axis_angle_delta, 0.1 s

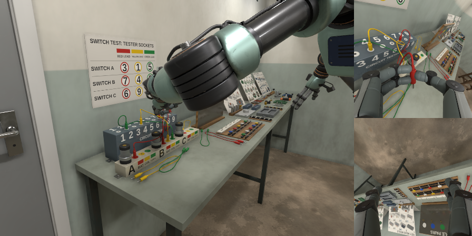R 428 -292 223, 42 -15 -89, -6 98 -19, 126, tips 0 -75 146, 12 74 147, -12 74 147. L 549 388 220, 72 -45 -53, -30 -89 35, 4, tips 0 11 129, 12 -10 131, -12 -10 130. Base. Camera -226 696 420, 88 -39 -28, -40 -91 1

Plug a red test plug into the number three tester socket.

right position: 0.0 0.0 0.0; rotation: 0.68 0.73 -0.09 0.1
left position: 1.7 1.7 0.9; rotation: 0.12 -0.91 0.41 15.2; gripper: 0.0; thumb: 0.0 -1.4 -0.9; index: 0.0 1.3 -0.8; middle: 0.0 1.1 -0.7
base: 0.0 0.0 0.0
